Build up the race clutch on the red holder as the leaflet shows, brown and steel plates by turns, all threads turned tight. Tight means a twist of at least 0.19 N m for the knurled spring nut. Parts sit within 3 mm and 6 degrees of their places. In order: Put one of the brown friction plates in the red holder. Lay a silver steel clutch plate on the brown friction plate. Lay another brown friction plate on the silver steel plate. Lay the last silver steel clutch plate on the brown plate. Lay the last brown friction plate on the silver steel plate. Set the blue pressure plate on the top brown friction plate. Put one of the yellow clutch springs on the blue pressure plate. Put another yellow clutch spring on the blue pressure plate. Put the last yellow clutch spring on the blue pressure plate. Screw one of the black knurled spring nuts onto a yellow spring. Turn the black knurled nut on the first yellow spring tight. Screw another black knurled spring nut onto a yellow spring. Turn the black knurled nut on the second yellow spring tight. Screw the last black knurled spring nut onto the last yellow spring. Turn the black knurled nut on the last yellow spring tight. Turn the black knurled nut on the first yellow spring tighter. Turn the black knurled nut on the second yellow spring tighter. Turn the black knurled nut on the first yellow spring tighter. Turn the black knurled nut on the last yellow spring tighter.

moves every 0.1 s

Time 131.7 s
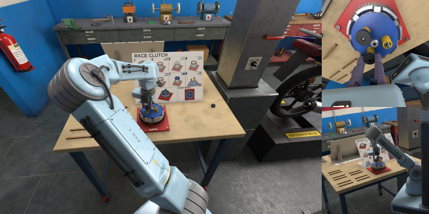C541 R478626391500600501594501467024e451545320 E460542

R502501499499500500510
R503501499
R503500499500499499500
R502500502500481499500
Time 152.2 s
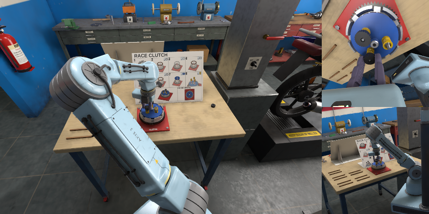C541 R478626391500600500594500467024e452544321 E460542

R502500499500500500510
R503500499500496500500
R503500503500475500500
R502500506500454499500
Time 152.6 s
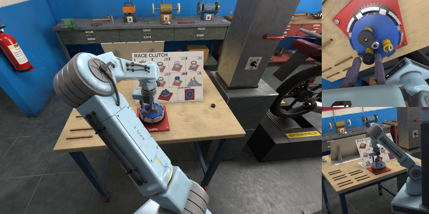C541 R479626392500600500600500492034e455542322 E460542

R501500508500444499500
R498500508500442500500
R496500507500443500500
R495499506500443500500
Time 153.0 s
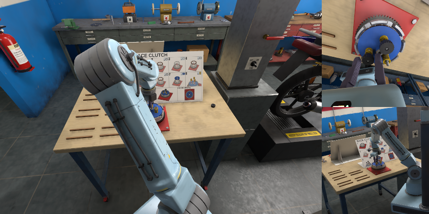C541 R478627395500600500570500571034e467536324 E460542

R493499505500443500500
R493500503500443500500
R493500501500443500500
R493500500500444499500
